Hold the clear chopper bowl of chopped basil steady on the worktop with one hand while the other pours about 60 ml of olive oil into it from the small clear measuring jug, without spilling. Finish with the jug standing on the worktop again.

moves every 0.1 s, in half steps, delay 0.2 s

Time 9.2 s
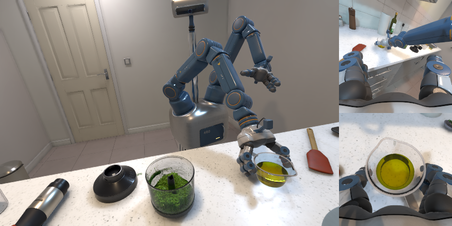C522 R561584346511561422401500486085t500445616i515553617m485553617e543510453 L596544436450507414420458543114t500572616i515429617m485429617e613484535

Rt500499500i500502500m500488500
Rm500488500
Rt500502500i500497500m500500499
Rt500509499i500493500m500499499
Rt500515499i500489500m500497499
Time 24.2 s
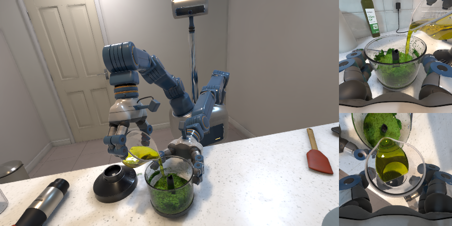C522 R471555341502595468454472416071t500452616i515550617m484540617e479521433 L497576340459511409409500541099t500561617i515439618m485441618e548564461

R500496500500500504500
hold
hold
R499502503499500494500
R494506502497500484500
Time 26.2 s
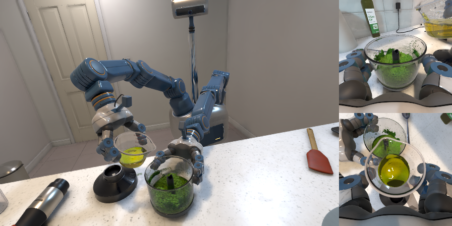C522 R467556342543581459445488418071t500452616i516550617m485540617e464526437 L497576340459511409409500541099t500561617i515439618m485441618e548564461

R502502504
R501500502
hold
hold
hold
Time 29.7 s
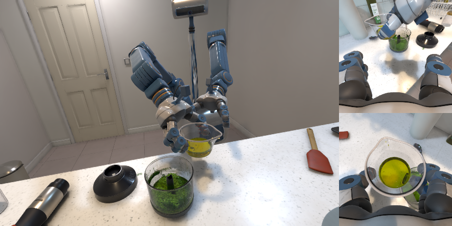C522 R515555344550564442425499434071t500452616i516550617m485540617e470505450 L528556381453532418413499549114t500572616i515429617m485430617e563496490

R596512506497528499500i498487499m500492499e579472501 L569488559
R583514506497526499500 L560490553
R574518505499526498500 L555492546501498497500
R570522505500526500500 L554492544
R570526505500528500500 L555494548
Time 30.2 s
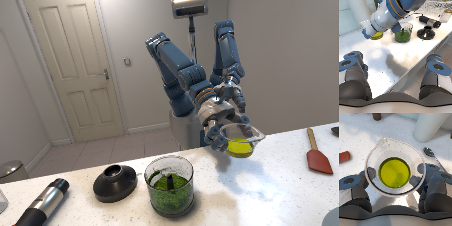C522 R540559345535562430410500455071t500452616i515550617m484540617e493498450 L545553397454533418413500549114t500572616i515429617m485430617e575487502

R568534506500530500500 L559494551
R567550504500530500500 L563492556
R563564504498530501500 L572490561
R545564503498522501500 L575492563
R525556502498510501500 L575492563502498499500
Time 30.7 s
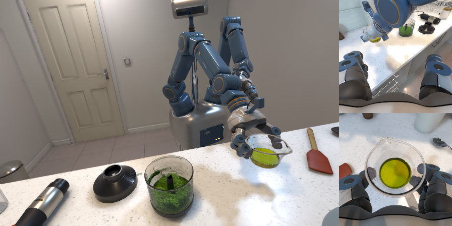C522 R559574346514562422402500483071t500452616i515550617m484540617e532502454 L565550413454533418413500549114t500572616i515429617m485430617e589482515

R507548501500504500500 L571492563
R501536502 L570492561
R501524502 L562494552
R501514502 L546496537
R498506501 L521498519
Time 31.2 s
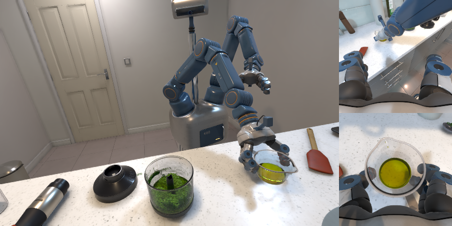C522 R562583346511561422401500486071t500452616i515550617m484540617e542510454 L583549428455534417412500548114t500572616i515429617m485430617e605482534

hold
hold
hold
hold
hold
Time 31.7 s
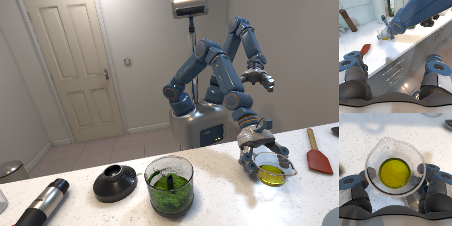C522 R561584346511561422401500486071t500452616i515550617m484540617e542510453 L586549430455534417412500548114t500572616i515429617m485430617e606483536

R500498500
hold
hold
R498498501i499488499
Rt500506500i500494500m501496500
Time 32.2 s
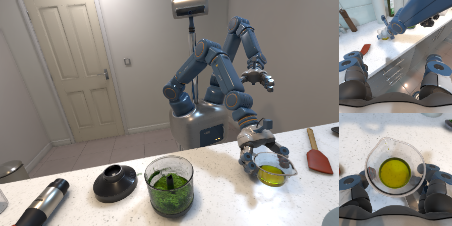C522 R561584346511562422401500486071t500452616i515550617m484540617e542510453 L586549430455534417412500548114t500572616i515429617m485430617e606483536

Rt500499500i500499500m500500501
Ri500501500m500501500
Rt500499500i500502500m500502500
Rt500498500i500502500m500502499
Rt500497500i500503500m500504500
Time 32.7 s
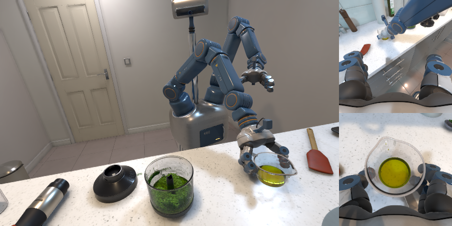C522 R561584346511561422401500486075t500450616i515552617m484542617e542510453 L586549430455534417412500548114t500572616i515429617m485430617e606483536

Rt500491500i500508500m500514500
Rt500487500i500512500m501519500
Rt500486500i500514500m501519500
Ri500509500
Rt500495500i500503500
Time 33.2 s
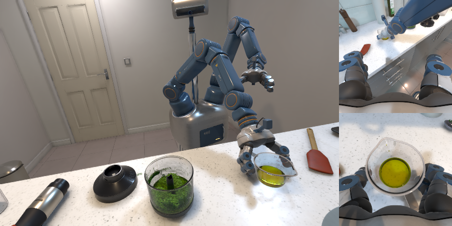C522 R561584346511561422401500486105t500436616i515566618m485561618e542510453 L586549430455534417412500548114t500572616i515429617m485430617e606483536

Ri500498500
R499490503i500498500m500502500
R499474507
R498450516
R496430526
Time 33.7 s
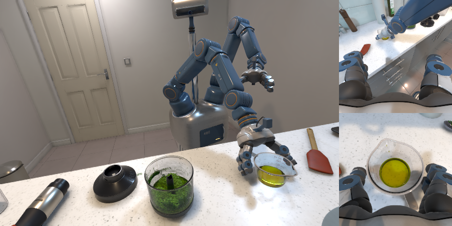C522 R561580347511561422401500486110t500433616i515566618m485566618e541508455 L586549430455534417412500548114t500572616i515429617m485430617e606483536

R494424537
R494428546
R493440549
R493458544
R496476530
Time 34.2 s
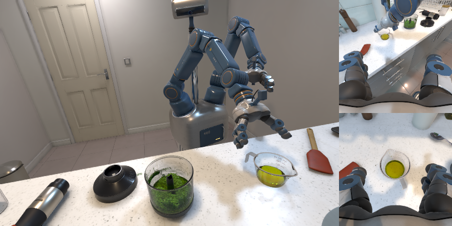C522 R560563358512561422401500486111t500433616i515566618m485566618e536496468 L586549430455534417412500548114t500572616i515429617m485430617e606483536

R499490513
R499498503 L502500499
hold
hold
hold
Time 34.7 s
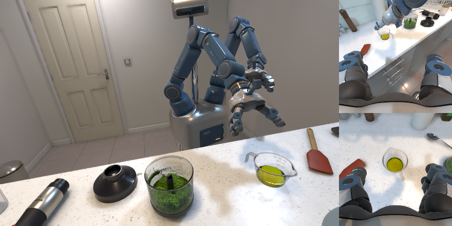C522 R559560361511561422401500486111t500433616i515566618m485566618e535493472 L586549430455534417412500548114t500572616i515429617m485430617e606483536

hold
hold
R500500500
hold
hold
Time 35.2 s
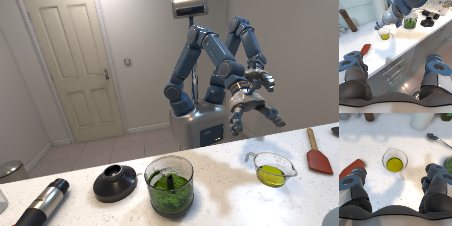C522 R559560361511561422401500486111t500433616i515566618m485566618e536493472 L586549430455534417412500548114t500572616i515429617m485430617e606483536

hold
hold
hold
hold
hold
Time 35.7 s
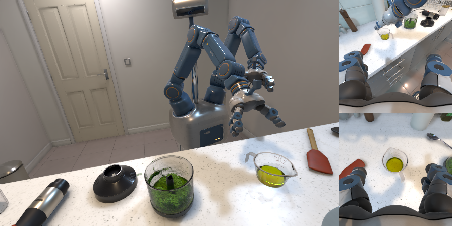C522 R559560361511561422401500486111t500433616i515566618m485566618e536493472 L586549430455534417412500548114t500572616i515429617m485430617e606483536

hold
hold
hold
hold
hold
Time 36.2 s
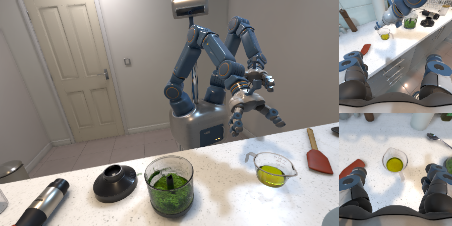C522 R559560361511561422401500486111t500433616i515566618m485566618e536493472 L586549430455534417412500548114t500572616i515429617m485430617e606483536

done
